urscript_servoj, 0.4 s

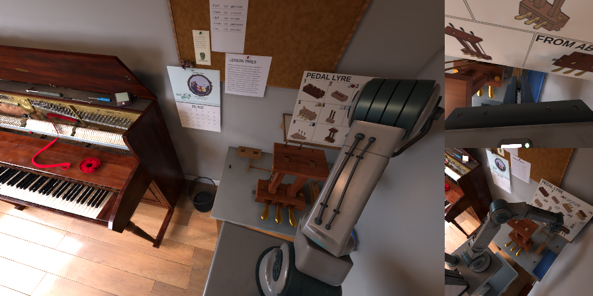R joints 5 36 -30 90 30 55 115, 589 -235 383, 15 4 -99, 32 -95 1, 5. Torso joints 593. Base. Camera -2 172 920, 62 18 -76, 28 -96 0
servoj([0.0954, 0.6287, -0.5309, 1.5724, 0.5159, 0.9594, 1.9990])
rq_move(242)
set_torso([0.593])
set_base([0.000, 0.000, 0.0000])

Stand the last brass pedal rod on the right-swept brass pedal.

servoj([0.0603, 0.5442, -0.5706, 1.5226, 0.4570, 1.0795, 2.0597])
rq_move(254)
